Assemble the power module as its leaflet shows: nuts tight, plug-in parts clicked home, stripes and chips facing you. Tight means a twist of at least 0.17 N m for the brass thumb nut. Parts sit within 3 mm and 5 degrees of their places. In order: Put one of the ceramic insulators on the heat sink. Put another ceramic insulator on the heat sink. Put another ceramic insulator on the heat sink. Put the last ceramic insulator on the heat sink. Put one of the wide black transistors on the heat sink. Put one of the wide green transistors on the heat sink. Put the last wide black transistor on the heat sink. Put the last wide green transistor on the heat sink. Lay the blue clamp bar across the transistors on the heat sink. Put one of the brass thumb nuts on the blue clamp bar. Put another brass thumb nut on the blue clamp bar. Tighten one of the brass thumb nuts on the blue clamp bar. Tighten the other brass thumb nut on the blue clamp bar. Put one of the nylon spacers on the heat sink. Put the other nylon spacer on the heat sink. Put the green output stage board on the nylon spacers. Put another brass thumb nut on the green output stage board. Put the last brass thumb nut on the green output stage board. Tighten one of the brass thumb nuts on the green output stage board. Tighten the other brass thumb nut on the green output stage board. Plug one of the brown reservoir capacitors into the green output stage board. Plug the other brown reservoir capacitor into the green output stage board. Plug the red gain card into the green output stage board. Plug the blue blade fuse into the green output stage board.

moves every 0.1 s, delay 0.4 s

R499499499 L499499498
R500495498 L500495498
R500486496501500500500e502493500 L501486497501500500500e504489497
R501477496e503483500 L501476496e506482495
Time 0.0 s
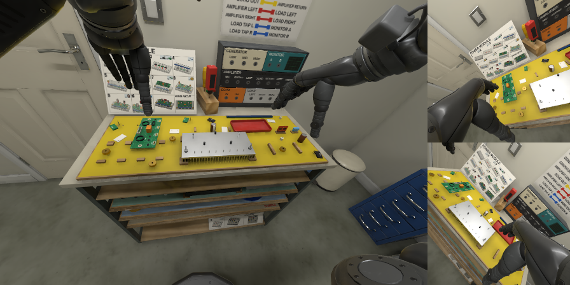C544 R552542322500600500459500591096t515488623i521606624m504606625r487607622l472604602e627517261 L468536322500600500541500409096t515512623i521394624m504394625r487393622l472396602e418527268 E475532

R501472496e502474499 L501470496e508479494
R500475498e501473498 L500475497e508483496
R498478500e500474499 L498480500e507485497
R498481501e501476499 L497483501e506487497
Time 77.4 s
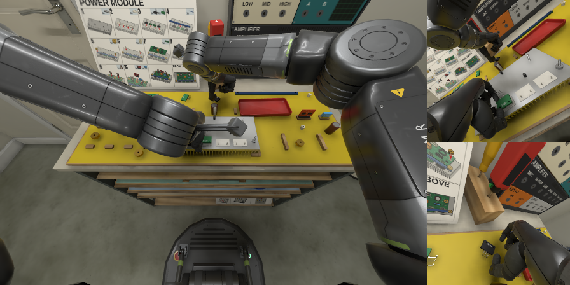C558 R506593365500600500563500577017t517525607i517570607m506543574r490541566l479539559e557531304 L491589309504600499499499400008t518470606i518437608m506455563r490458556l478458551e417508289 E500545

hold
hold
hold
hold
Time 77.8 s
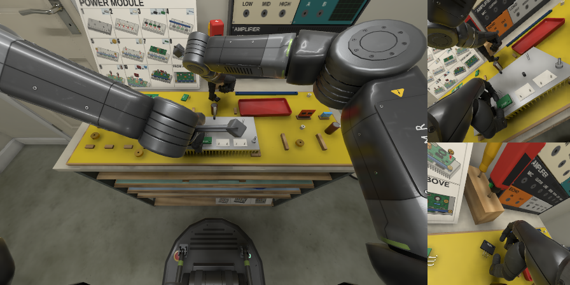C558 R506593365500600500563500577017t517525607i517570607m506543574r490541566l479539559e557531304 L491590309504600499498499400008t518470606i518437608m506455563r490458556l478458551e417508289 E500545

R501506499 L501501499
R501512499 L501503499
R501515499 L501503499
R500512499 L500502499
R500509499
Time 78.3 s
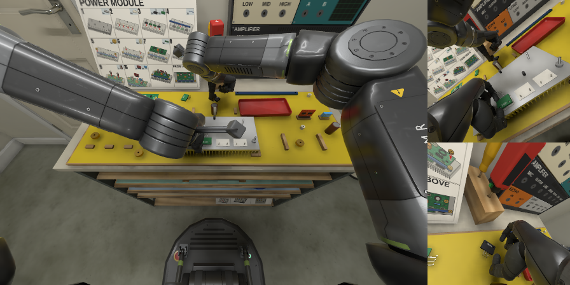C558 R506593365500600500563500577017t517525607i517570607m506543574r490541566l479539559e557531304 L491591309504600499498499400008t518470606i518437608m506455563r490458556l478458551e417509290 E500545

R500505499
R501502500
hold
hold
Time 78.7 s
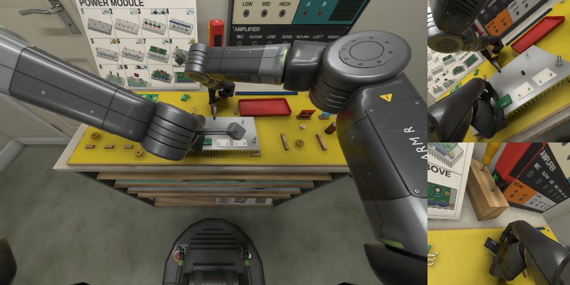C558 R506599365500600500563500577017t517525607i517570607m506543574r490541566l479539559e557534305 L491592309504600499498499400008t518470606i518437608m506455563r490458556l478458551e418510290 E500545

Rt501505500i501496501 Lt500498499i501503499
L500500499t499500500i500501500
Ri501495501 Lt500501500i500499500
Ri500495500 Lt500502500i500498500
R499500498t500501500i500495500 Lt500503500i499497500
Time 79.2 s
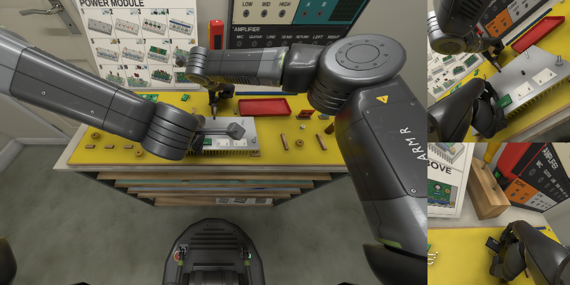C558 R506600365500600500563500577017t517524607i517570607m506543574r490541566l479539559e557535305 L491592309504600499498499400008t518470606i518437608m506455563r490458556l478458551e418510290 E500545

Rt500501500i500495500 Lt500504500i499496500
Rt500502500i500499500 Lt499506500i499494500m500501504r500500503l500501503
Rt500499499i500499499 Lt499506501i499493500m500500506r500501504
Rt500502498i500497498m500500498r500500499l500500499 Lt499502500m500500506r501503505l501502506
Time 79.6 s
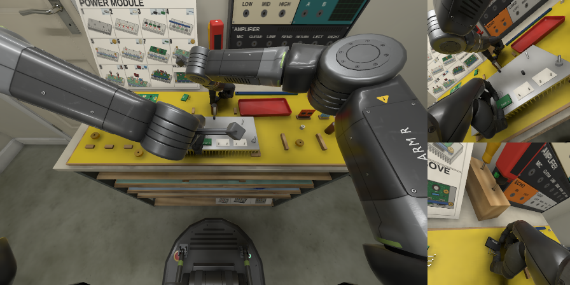C558 R506600365500600500563500577010t518529607i518565608m506543574r490541566l479539559e557535305 L491592309504600499498499400011t518471606i518436608m506455563r490458556l478458551e417510290 E500545

Rt500504498i501494498m500500497r500500497l501500497 Lt500499500m500500506r500501505l500501503
Rm500500497 Lm500501505r500500504l500500503
Rt501505498i501494498m500500497r500500497 Lm500501504r500499503l500500502
Rt501506498m500500497r500500497l501500498 Lr500500502
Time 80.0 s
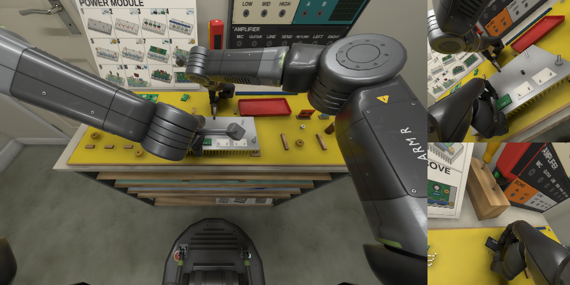C558 R506600365500600500563500577009t517530606i518564607m506543574r490541566l479539559e557535305 L491592309504600499498499400020t517478607i517429608m506456568r490459559l478459553e418510290 E500545

Rm500500497l500500498 L500498499i500501500r500500502
Ri501493498m500500497r500500497l500500498 L500495499l501500501
Rm500500497l500500498 L501489499i500502500
Rm500500497r500501497l500501498 L495483504
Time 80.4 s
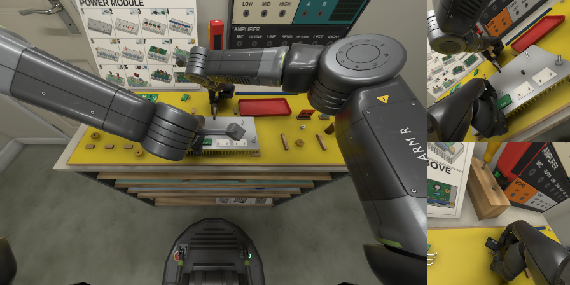C558 R506600365500600500563500577008t518530606i518563607m506543570r490541562l479539556e557535305 L491592309504600499498499400019t517476606i517428608m506457573r490459564l478460558e418510290 E500545

L486477512l500501501
Rm500501497r500501498l500501498 L475475520e468495479
L466477527501499501500
R500498499 L461481530
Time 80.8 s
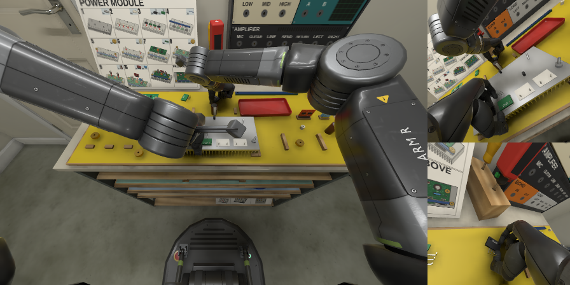C558 R506600365500600500563500577008t518531606i518563608m506543567r490540559l479539554e557535305 L491590309504600499498499400018t517476606i517429608m506457574r490460566l479460559e417509290 E500545

R500494499m500501499r499501499l500501499 L460483532
R501487499e499492499 L460483533500500501500
R502479499e500488498 L460483533
R502471495501493500500e510482496 L460484532501499502500
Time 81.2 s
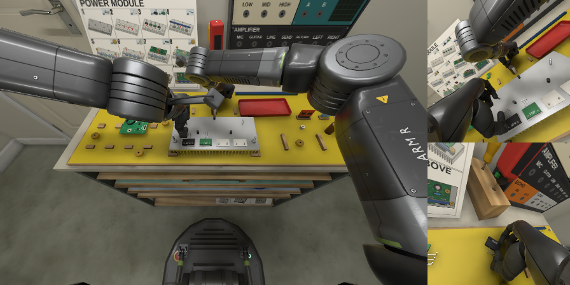C558 R506600365500600500563500577008t518531606i518563608m506544563r490541557l479540551e557535305 L479580319503600499499499400018t517476606i517430608m506457574r490460566l478461560e405507282 E500545

R503462489500481501500e525477494 L461484532
R505465484500470501500e540478491 L461487532501500502500
R506477481500463500500e546487490 L461491532e491507494
R505490478500459500500e546497490 L468500526
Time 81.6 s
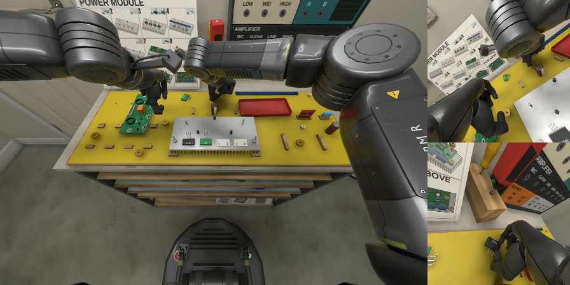C558 R506594365500600500562500578008t518530607i518562608m506545562r490542556l478541551e557532304 L462573333502600499499499400018t517476606i517430608m506457574r490460566l478461560e392512273 E500545

R504495478500458500500e545503489 L482509515501499501500
R505499478499458500500e543507488 L493514505
R506498478499458501500e541511487
R506497478500458501500e536512487 L501500499
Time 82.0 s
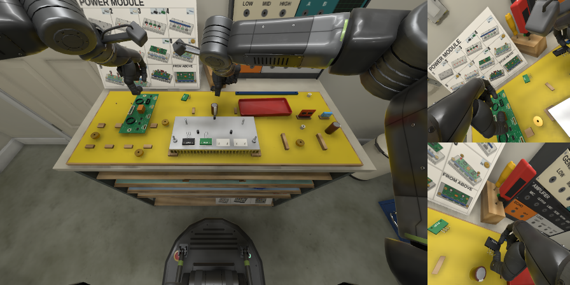C558 R508583358500600500522500598008t518530607i518562608m506545562r490542556l478541551e572524301 L445569347500600500500500400018t517476606i517430608m506457574r490460566l478461560e386515269 E500545

R506498477500458501500
R505499478499458500500
R505499479499458500500
R504499479499458501500
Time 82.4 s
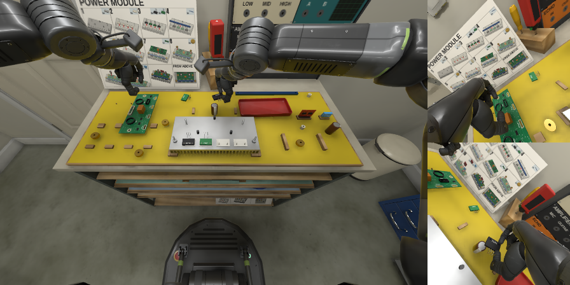C558 R509582349500600500462500592008t518530607i518562608m506545562r490542556l478541551e590526296 L442573349500600500500500400018t517476606i517430608m506457574r490460566l478461560e385517269 E500545

R505499478499458501500
R505499478499458500500e500518503
R505498478499457500500e494515506
R504498478499458500500e489514509
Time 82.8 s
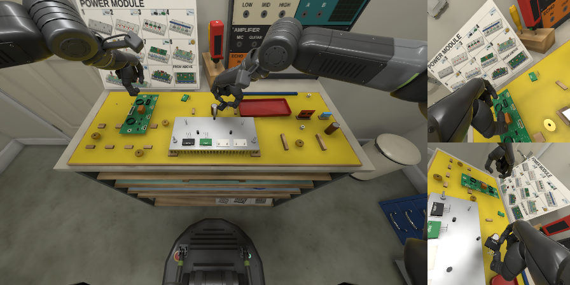C558 R511582341501600500420501560008t518530607i518562608m506545562r490542556l478541551e601532292 L442573350500600500500500400018t517476606i517430608m506457574r490460566l478461560e385517269 E500545

R504499477499457500500e485513511
R504499478499458500500e481509512
R504498478499458499500e478506512
R505498477499457499500e477504512
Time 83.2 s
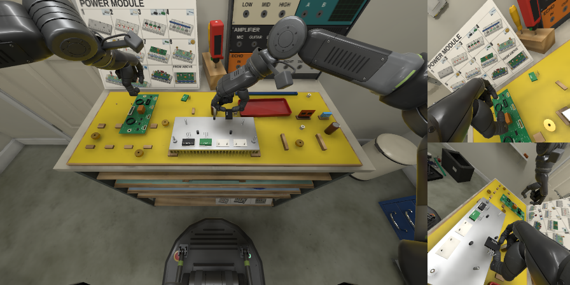C558 R513581331500600501400500495008t518530607i518562608m506545562r490542556l478541551e602540292 L442573349500600500500500400018t517476606i517430608m506457574r490460566l478461560e385517269 E500545

R505499477499458499500e476503512
R504499477499458499500e476502511
R504500478499458499500e475501510
R505505479499460499500e477503509
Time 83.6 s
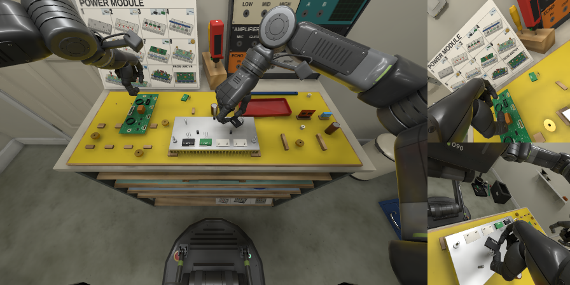C558 R514581323500600501417500445008t518530607i518562608m506545562r490542556l478541551e596544296 L442573349500600500500500400018t517476606i517430608m506457574r490460566l478461560e385517269 E500545

R504512481499464499500e481500507
R503517486499475499500e488497504
R502515493500488499500
R501511498500497499500
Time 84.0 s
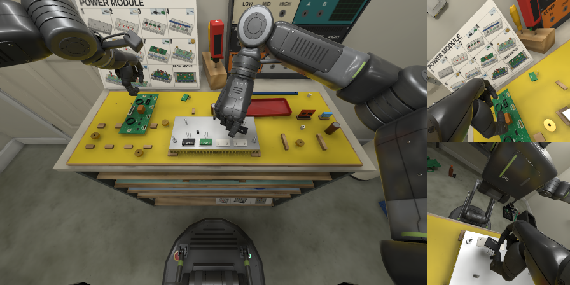C558 R517581313499600501470501404008t518530607i518562608m506545562r490542556l478541551e587544300 L442573349500600500500500400018t517476606i517430608m506457574r490460566l478461560e385517269 E500545

R501505499t499505498i501493496r500501499
hold
R501499499
hold
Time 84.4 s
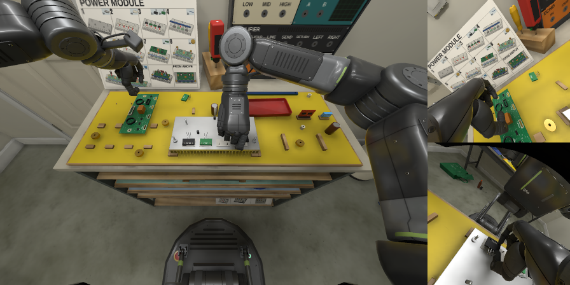C558 R518588309500600500500500400008t518530607i518562608m506545562r490542556l478541551e583544302 L442573349500600500500500400018t517476606i517430608m506457574r490460566l478461560e385517269 E500545

hold
hold
hold
L502498499
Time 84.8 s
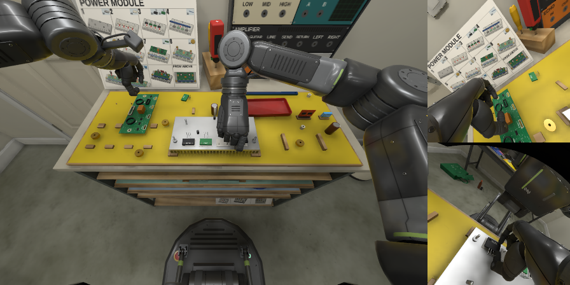C558 R517589309501600500500500400008t517530607i518562608m506545562r490543556l478541551e582545302 L442573349500600500500500400018t517476606i517430608m506457574r490460566l478461560e385517269 E500545

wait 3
R500499499501501498500
R500499498502503496500
R500499498502503496500
R500499499502503496500
R500500499
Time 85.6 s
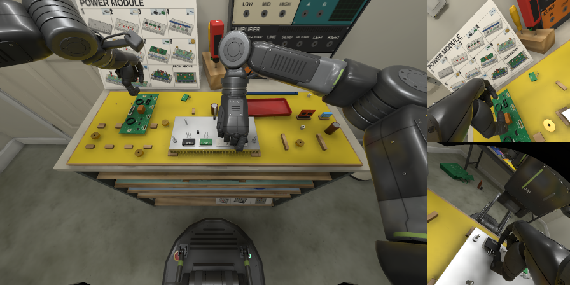C558 R517589309501600500500500400008t517530607i518562608m506545562r490543556l478541551e582545302 L442573349500600500500500400018t517476606i517430608m506457574r490460566l478461560e385517269 E500545

R500501499
R501502499
R501502499500500500500
R501502499
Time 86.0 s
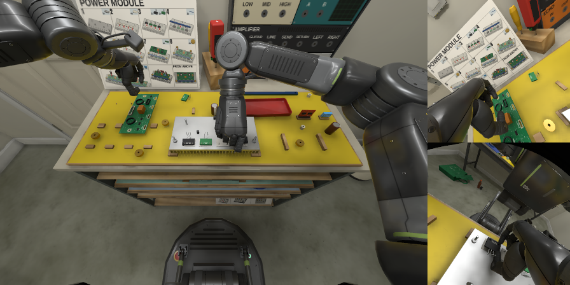C558 R517589309506600502496503400008t517530607i518562608m506545562r490543556l478541551e581544302 L442573349500600500500500400018t517476606i517430608m506457574r490460566l478461560e385517269 E500545

hold
R501500499
R501500499
hold
